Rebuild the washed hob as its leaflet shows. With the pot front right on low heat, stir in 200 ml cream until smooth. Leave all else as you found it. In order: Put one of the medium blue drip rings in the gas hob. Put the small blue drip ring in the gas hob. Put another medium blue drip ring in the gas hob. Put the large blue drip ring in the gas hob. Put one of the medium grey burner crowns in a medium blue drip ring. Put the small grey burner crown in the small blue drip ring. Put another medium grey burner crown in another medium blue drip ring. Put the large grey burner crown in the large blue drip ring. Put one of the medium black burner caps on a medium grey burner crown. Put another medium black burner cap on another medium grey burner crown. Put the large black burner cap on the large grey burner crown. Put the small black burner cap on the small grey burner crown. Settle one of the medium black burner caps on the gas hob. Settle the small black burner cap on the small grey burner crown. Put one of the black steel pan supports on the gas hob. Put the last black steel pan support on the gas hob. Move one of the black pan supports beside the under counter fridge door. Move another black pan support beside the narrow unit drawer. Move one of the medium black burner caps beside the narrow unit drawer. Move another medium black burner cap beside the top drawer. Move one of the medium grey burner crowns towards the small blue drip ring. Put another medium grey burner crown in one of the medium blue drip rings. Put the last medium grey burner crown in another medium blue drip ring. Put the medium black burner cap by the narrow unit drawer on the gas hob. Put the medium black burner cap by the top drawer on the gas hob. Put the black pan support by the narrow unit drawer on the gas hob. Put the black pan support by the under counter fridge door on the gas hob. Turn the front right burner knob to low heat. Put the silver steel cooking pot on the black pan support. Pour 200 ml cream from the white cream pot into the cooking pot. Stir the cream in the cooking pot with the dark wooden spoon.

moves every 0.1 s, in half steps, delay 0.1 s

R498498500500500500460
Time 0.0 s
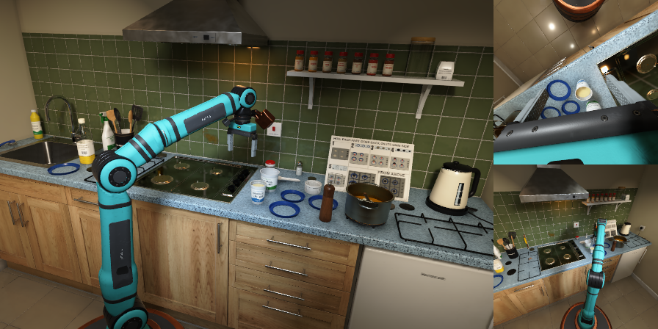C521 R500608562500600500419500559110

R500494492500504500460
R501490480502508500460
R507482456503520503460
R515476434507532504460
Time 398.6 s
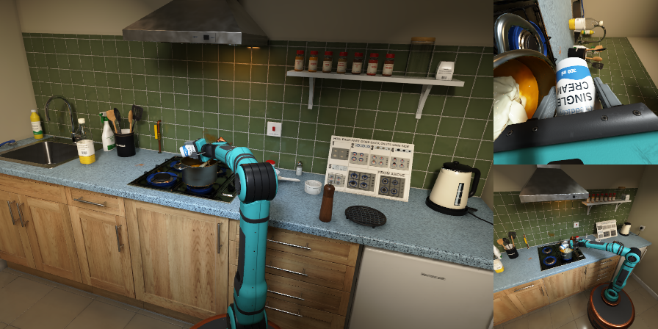C521 R431632639424519562471405494066

hold
R500496498501500496500
R500496498502500490500
R499496498504500483500
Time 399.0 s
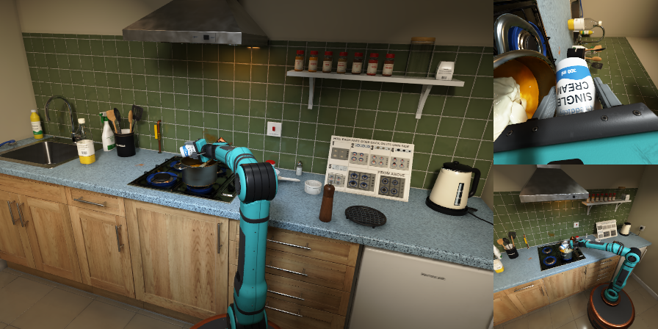C521 R431632639424519562471405494066

R497496495506500475500
R495492495506500467500
R497490495507500463500
R499490496508500459500
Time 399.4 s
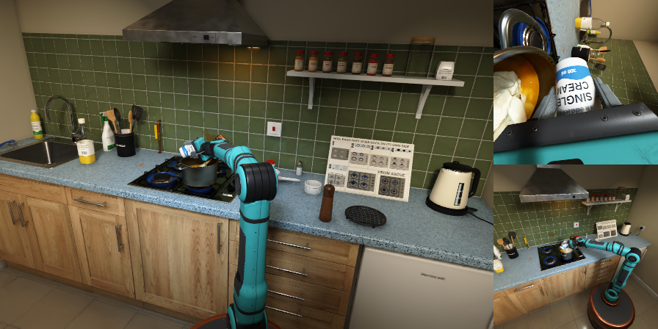C521 R430632639427526563460409491066

R500490498509500457500
R502494499509500455500
R504498499509500455500
R507504498509500457500
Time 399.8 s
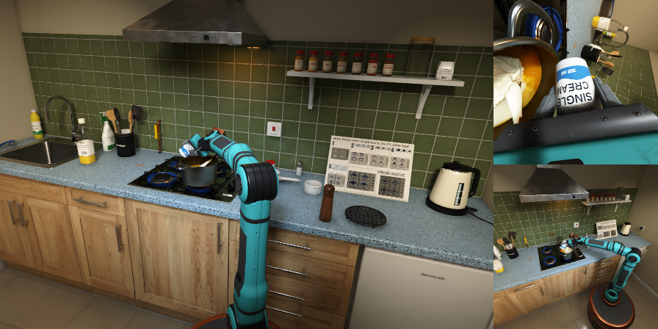C521 R430631639435540564439422487066

R509506498511500457500
R509508498511500457500
R511508499511500457500
R512506501508500459500
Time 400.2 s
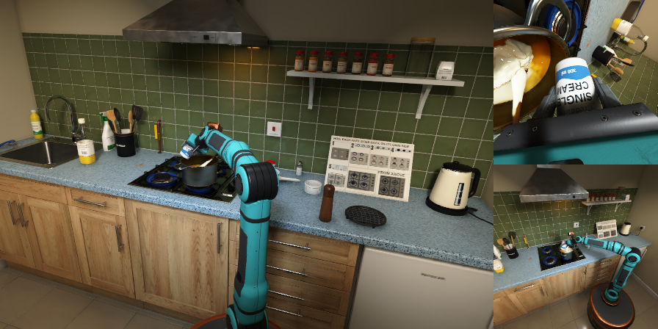C521 R431632639446551567422439483066

R510504501507502465500
R508502500506502477500
R505500497
hold
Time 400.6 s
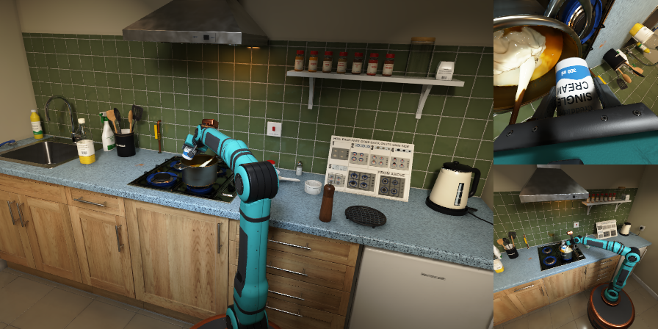C521 R432633640457558569412457481066

hold
hold
hold
R503498497501500496500
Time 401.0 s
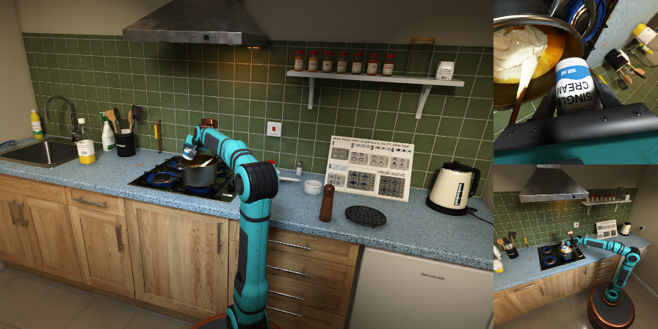C521 R433633639458558570411459481066

R503498497502500492500
hold
hold
R502496499500500498500
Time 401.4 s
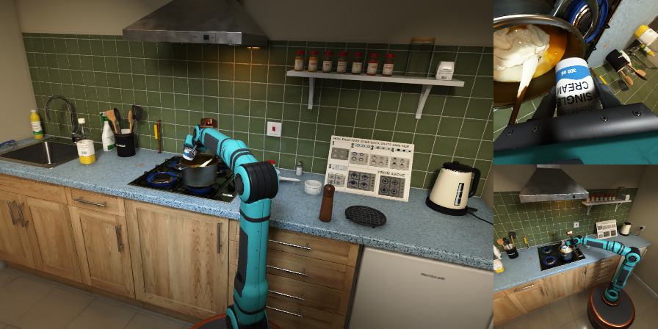C521 R433634639460559570410462481066

hold
hold
hold
hold
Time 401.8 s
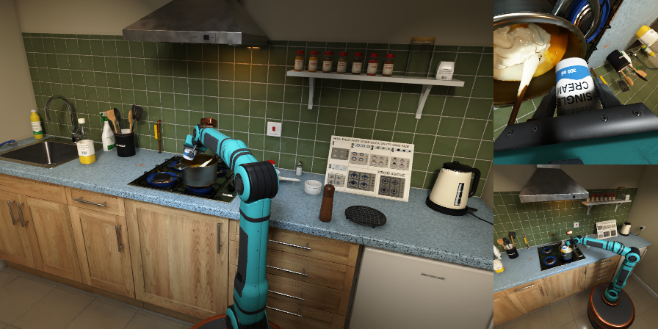C521 R433634640460560570409462481066

hold
hold
hold
hold
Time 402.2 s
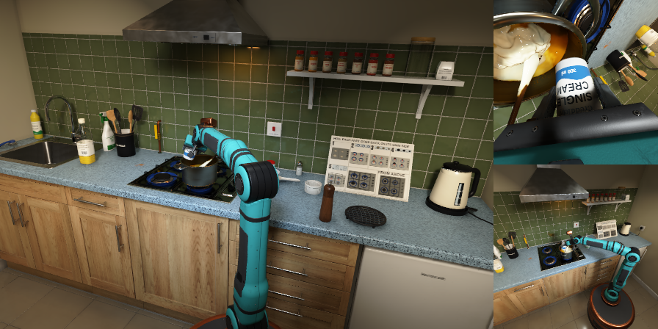C521 R433634640461560570409462481066

hold
hold
hold
hold
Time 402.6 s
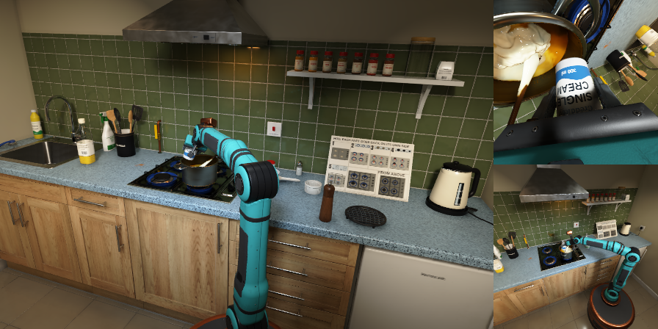C521 R433634640461560570409462481066

hold
hold
hold
hold
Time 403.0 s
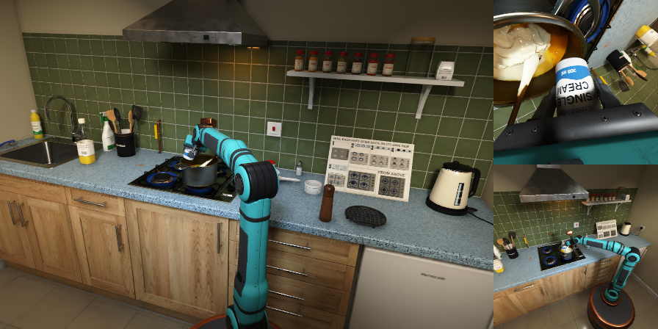C521 R433634640461560570409462481066

hold
hold
hold
hold
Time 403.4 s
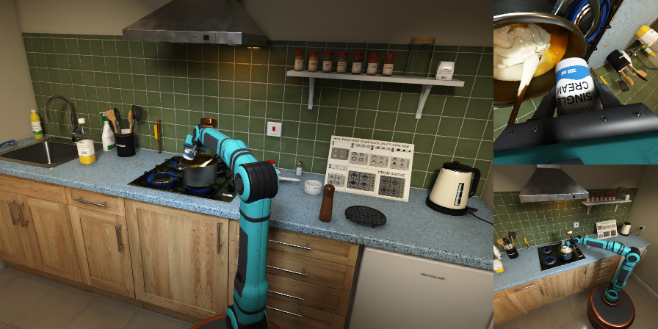C521 R433634640461560570409462481066

hold
hold
hold
hold
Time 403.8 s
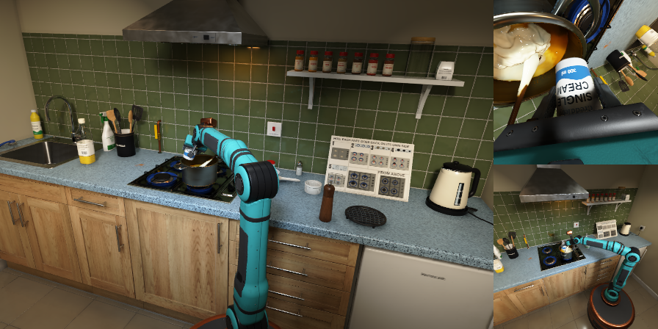C521 R433634640461560570409462481066

hold
hold
hold
hold
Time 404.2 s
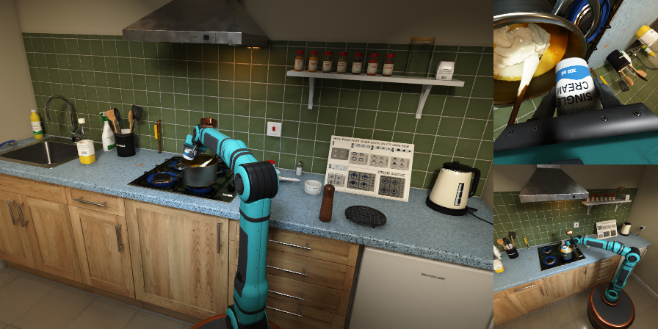C521 R433634640461560570409462481066

hold
hold
hold
hold
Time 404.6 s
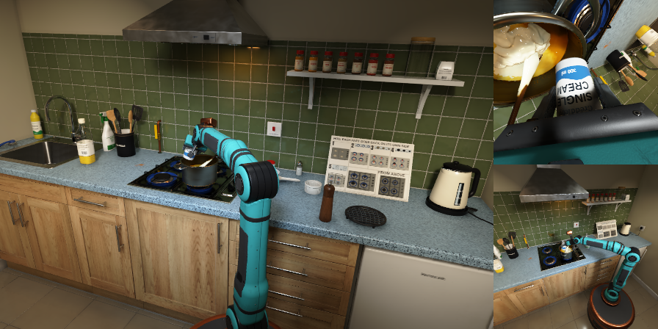C521 R433634640461560570409462481066

hold
hold
hold
hold
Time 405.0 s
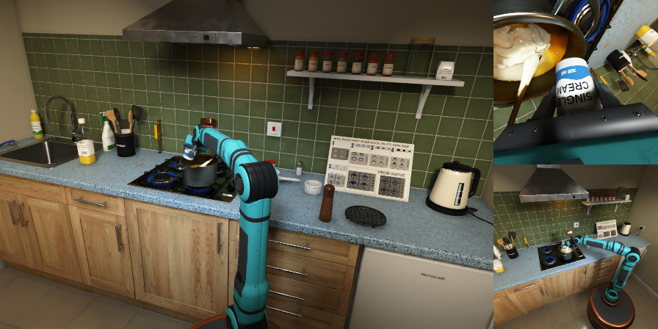C521 R433634640461560570409462481066

hold
hold
hold
hold
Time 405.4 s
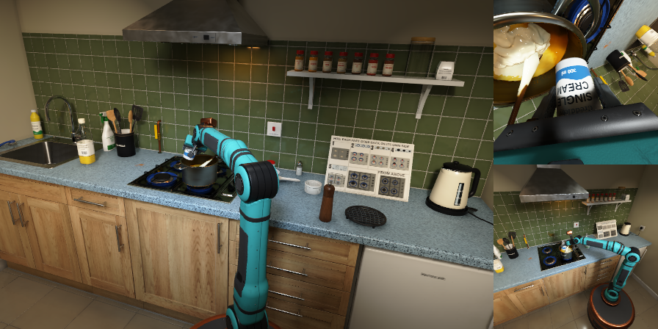C521 R433634640461560570409462481066

hold
hold
hold
hold
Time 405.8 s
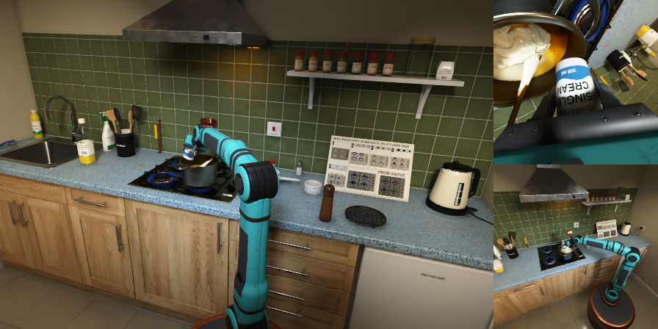C521 R433634640461560570409462481066

hold
hold
hold
hold
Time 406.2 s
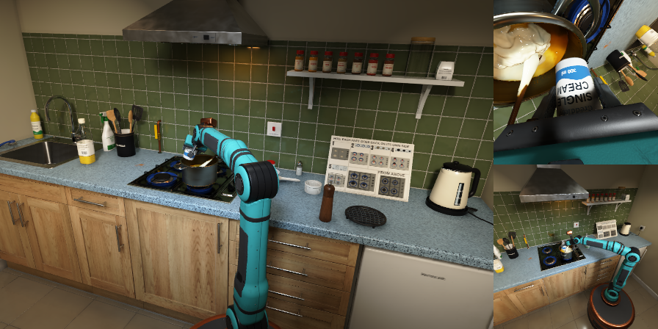C521 R433634640461560570409462481066

hold
hold
hold
hold
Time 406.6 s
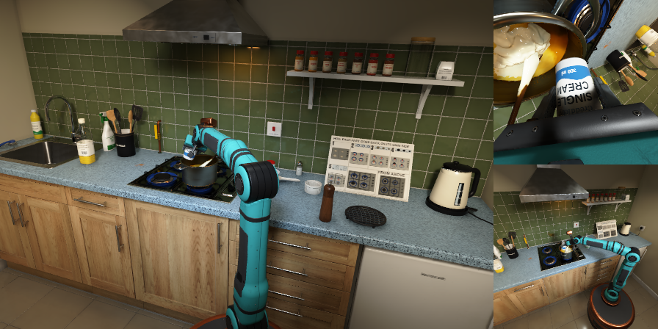C521 R433634640461560570409462481066

hold
hold
hold
hold
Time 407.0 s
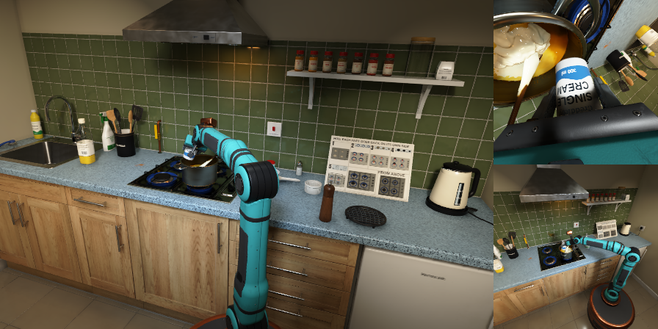C521 R433634640461560570409462481066

hold
hold
hold
hold
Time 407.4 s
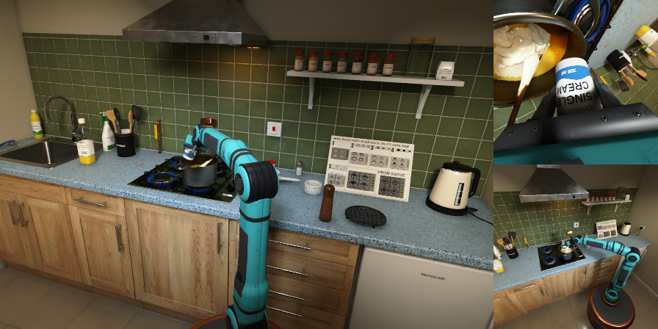C521 R433634640461560570409462481066

hold
hold
hold
hold
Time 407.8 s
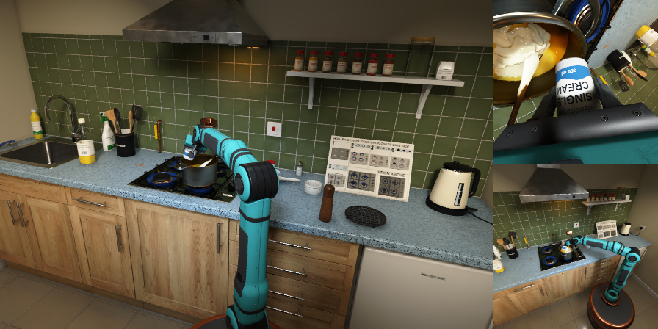C521 R433634640461560570409462481066

hold
hold
hold
hold
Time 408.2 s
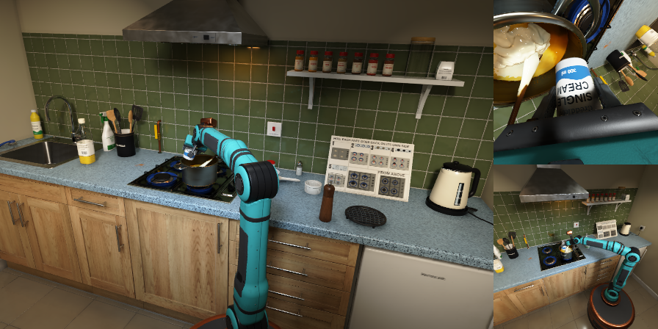C521 R433634640461560570409462481066

hold
hold
hold
hold
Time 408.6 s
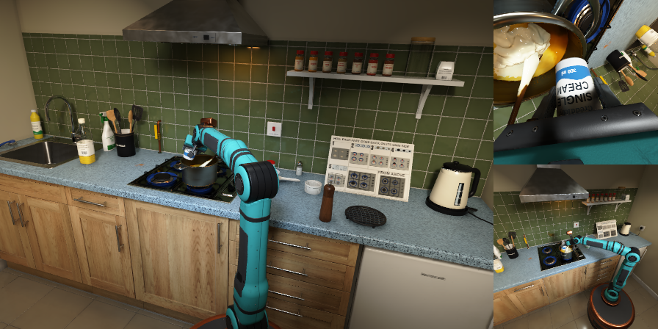C521 R433634640461560570409462481066

hold
hold
hold
hold
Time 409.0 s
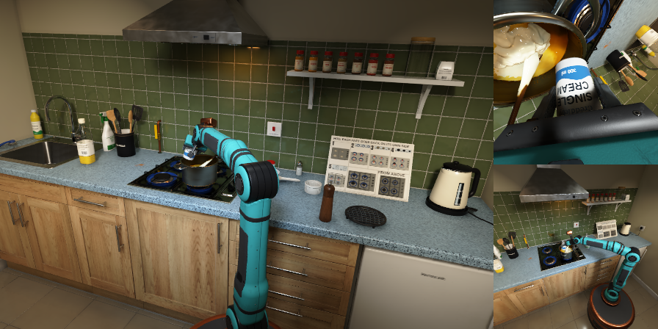C521 R433634640461560570409462481066

hold
hold
hold
hold
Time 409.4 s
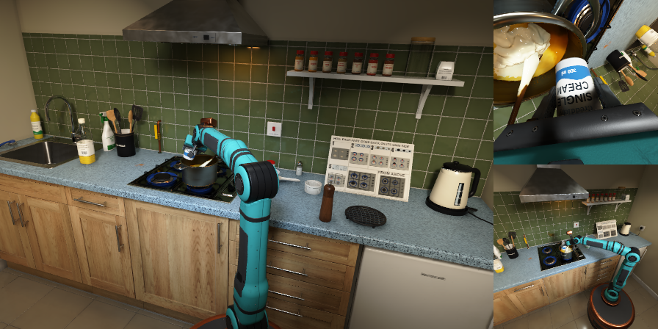C521 R433634640461560570409462481066

hold
hold
R501500496501500496500
R503504497502500490500
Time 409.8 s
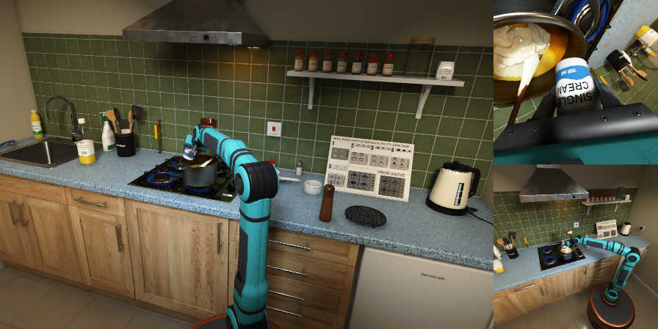C521 R433634640461560570409462481066

R507510498504500483500
R511516499506500477500
R516522500506500467500
R523520498508500461500
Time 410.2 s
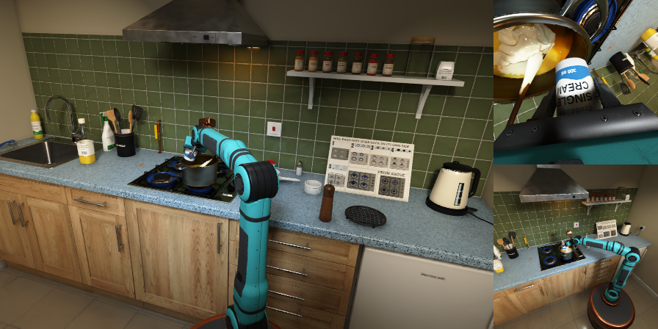C521 R434635640465561571407470480066

R540502487507502463500
R562474474505506470500
R584444459504510483500
R602428447502512490500
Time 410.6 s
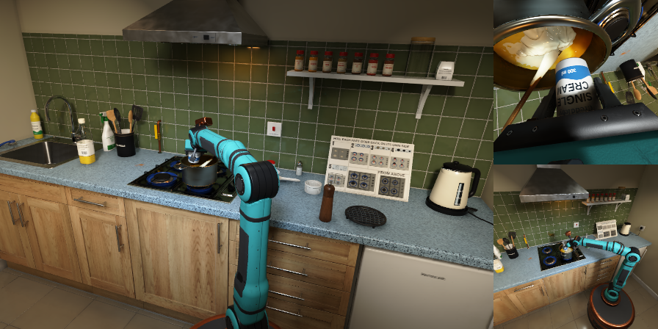C521 R439637639478564574403490480066

R615434438501514494500
R624456432499514496500
R627492431499514496500
R627524431501514496500
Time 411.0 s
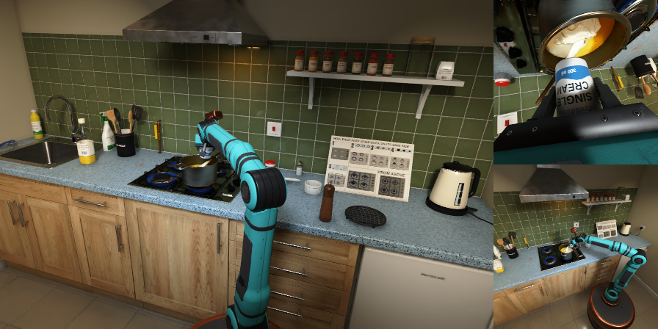C521 R457627630486564575401494486066

R624550432501514496500
R622564432501514496500
R620572433499514496500
R620574433499512496500
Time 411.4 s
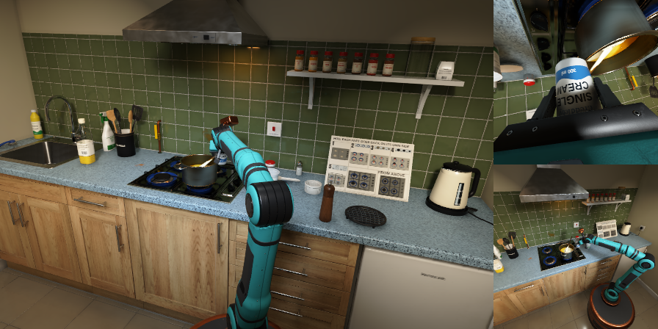C521 R477633620492564576400496494066

R619574435499512496500
R619574435499512496500
R618576435499514496500
R616574434499514496500
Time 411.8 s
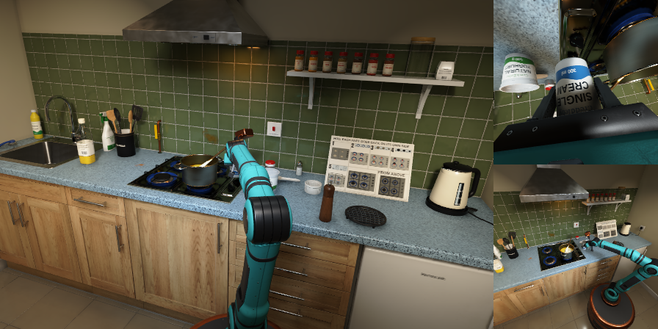C521 R496645609498564577400498500066

R610572439499514498500
R599568444500512498500
R579564456500510498500
R555560469
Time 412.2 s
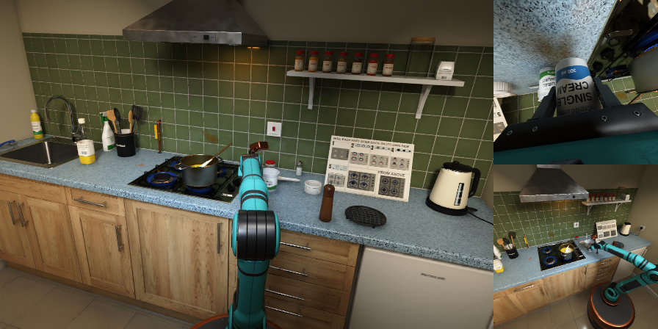C521 R514657600505564576400499507066

R536556480499504498500
R521554489
R510548494
R503540497
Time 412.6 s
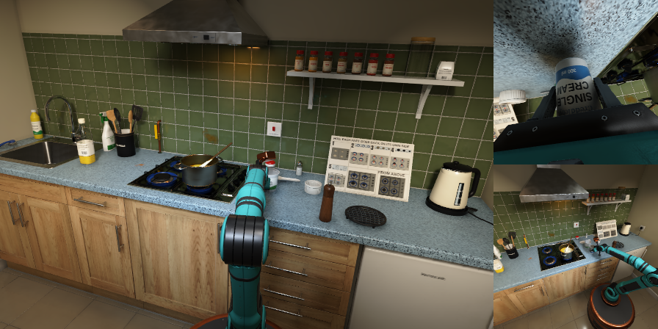C521 R522666596507564576400500510066

R500524498
R500512498500500500522
hold
hold
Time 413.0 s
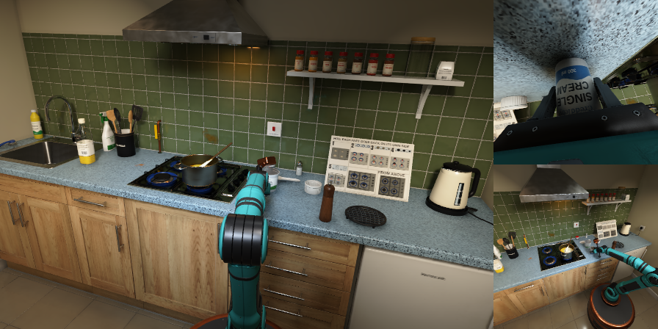C521 R522672595508564576401500510072

hold
hold
hold
hold
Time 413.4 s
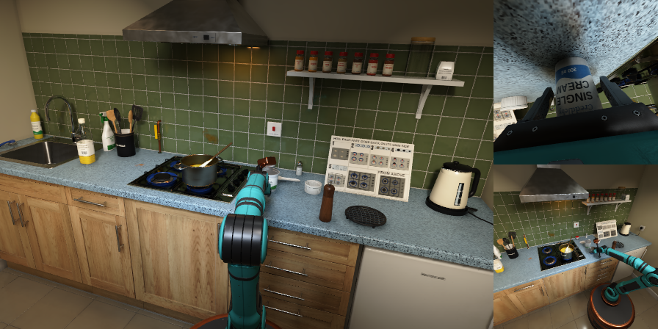C521 R522672595507564576401500510088

R498500500
R498500501
hold
R498500501
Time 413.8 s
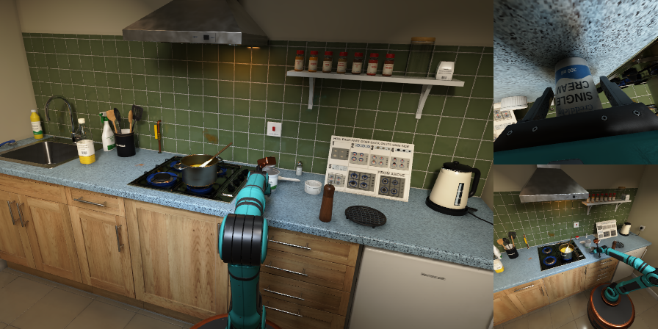C521 R522672595508564576400500510088

hold
hold
hold
hold
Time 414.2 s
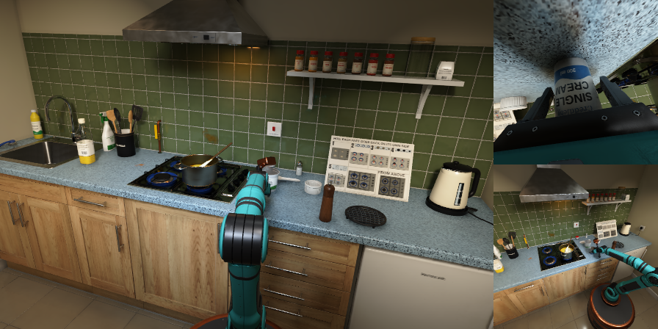C521 R522672596508564576400500510088

hold
hold
hold
hold
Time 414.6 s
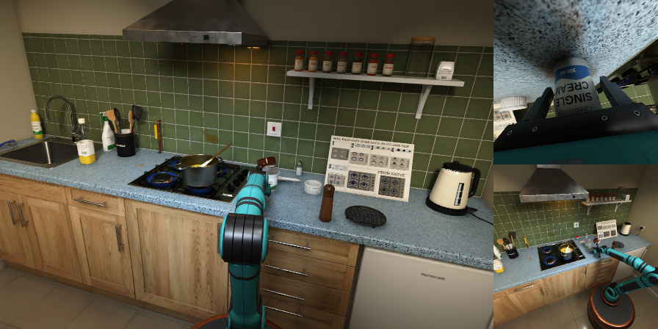C521 R522672596507564576400500510088

hold
hold
hold
hold
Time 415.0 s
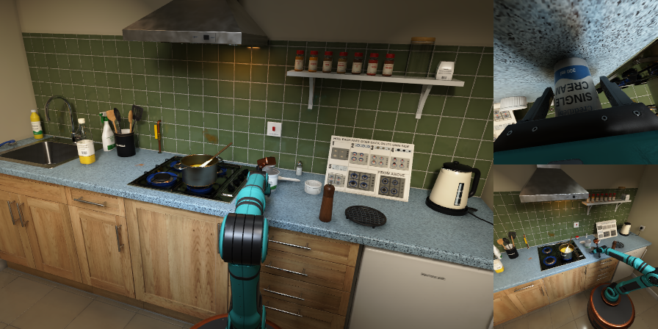C521 R522672596507564576400500510088

hold
hold
hold
hold
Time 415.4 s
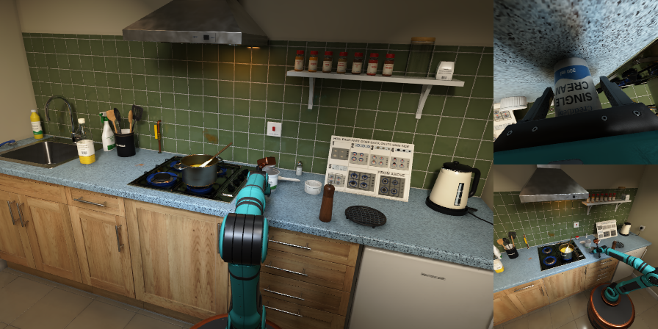C521 R522672596507564576400500510088

hold
hold
hold
hold
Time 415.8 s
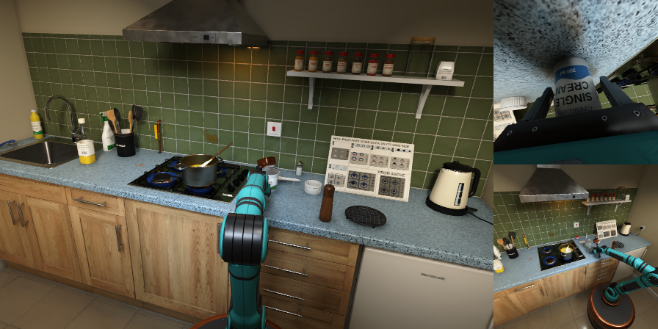C521 R522672596507564576400500510088

hold
hold
R497488489
R496476474
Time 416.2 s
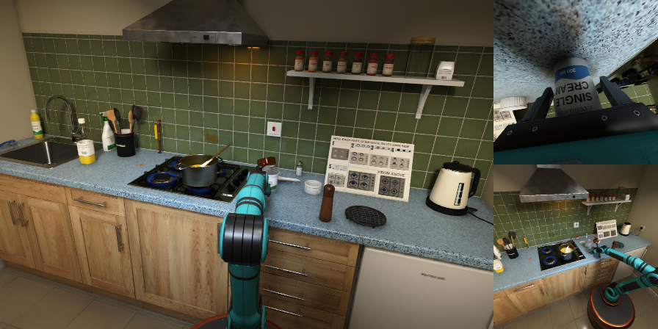C521 R522672596507564576400500510088

R494454449
R489432435500502500500
R483400452491512504500
R475374485480524505500
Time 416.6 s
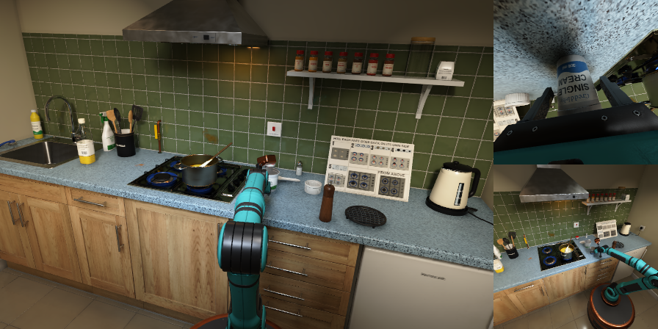C521 R522667590508564576401500510088

R469354525469534509500
R465348549465540510496
R458350568462544511500
R451358580462546513496
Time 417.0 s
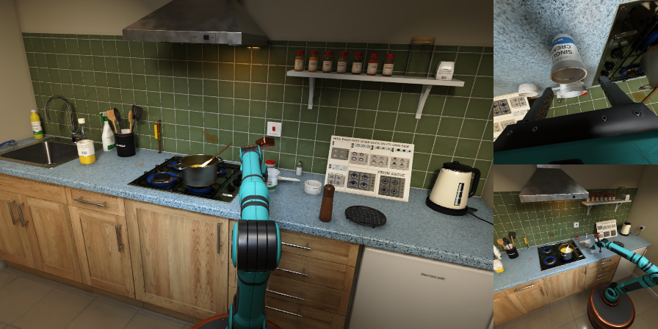C521 R517645590515574565403498525084

R440380598461546515500
R430404612462546519496
R418438628463546524500
R411466639466546527496
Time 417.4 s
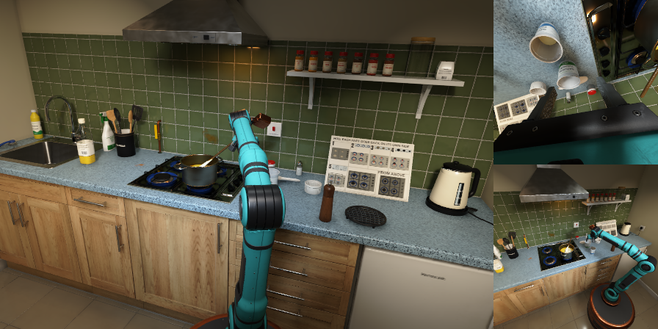C521 R509625604522587543413498549076

R406492645468544527500
R403508649470544528496
R403516649472542528500
R403518647472542528496
